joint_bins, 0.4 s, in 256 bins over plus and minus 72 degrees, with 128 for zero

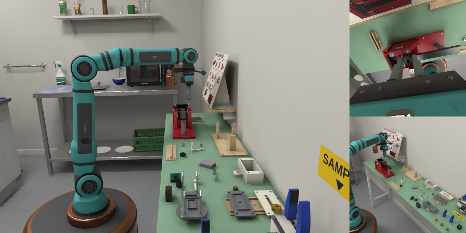R joints -31 -1 92 0 88 -159, 569 303 192, 0 0 -100, 18 -98 0, 25. Camera 761 -1204 490, -17 95 -26, 98 17 -3

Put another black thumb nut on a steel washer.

128 128 132 128 124 121 1
